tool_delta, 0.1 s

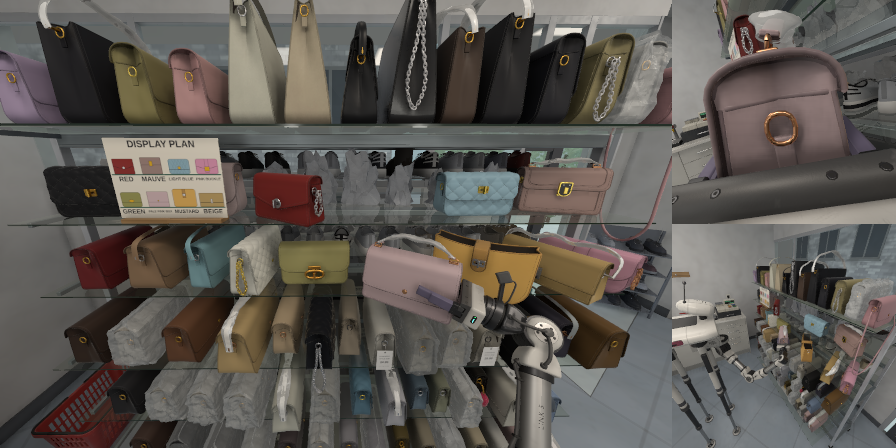R 219 295 479, -84 -24 49, 51 0 86, 83. Base. Head 0 17. Camera 1498, 0 30 96, 100 0 0

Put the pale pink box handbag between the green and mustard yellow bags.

R496536522498501500490 B500500500
